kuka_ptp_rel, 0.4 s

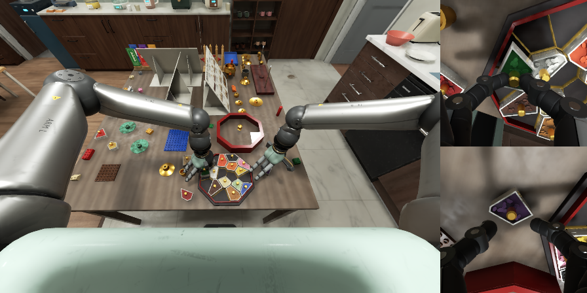R joints 94 45 -122 111 -61 -6 31, 452 -239 74, -1 2 -100, -53 85 2, 36, tips 0 -28 145, 23 102 129, 0 26 146, -23 100 132. L joints 91 19 -114 109 -68 -7 -69, 427 74 88, -1 2 -100, 39 -92 -2, 9, tips 0 14 145, 23 -87 141, 0 -12 146, -23 -89 140. Torso joints 786. Base. Head 0 56. Camera 127 -1 720, 56 0 -83, 0 -100 0

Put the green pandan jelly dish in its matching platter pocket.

R: PTP_REL {A1 -0.03, A2 -0.14, A3 0.03, A4 -0.06, A5 -0.02, A6 0.02, A7 0.09}
R: GRIP(37.1)
L: PTP_REL {A1 -0.09, A2 0.28, A3 -0.11, A4 0.14, A5 0.10, A6 -0.17, A7 -0.17}
L: GRIP(0.0)
